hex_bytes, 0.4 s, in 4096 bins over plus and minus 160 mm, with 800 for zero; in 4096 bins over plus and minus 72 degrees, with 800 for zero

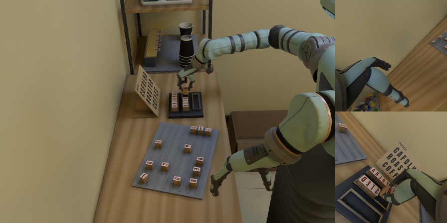R 29 820 1191, 0 100 -1, -100 0 4, 8, tips 13 25 104, 13 53 105, 5 37 53. L 110 512 411, 0 100 0, 100 0 -3, 81, tips 13 10 103, 18 -89 104, 3 -89 105. Base. Camera 903, -4 62 79, 100 6 0

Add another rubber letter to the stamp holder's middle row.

7BA8088837FC7FD7F5FFF800800800800800800800800800800800800800800800000800800800800800800800800800800800800
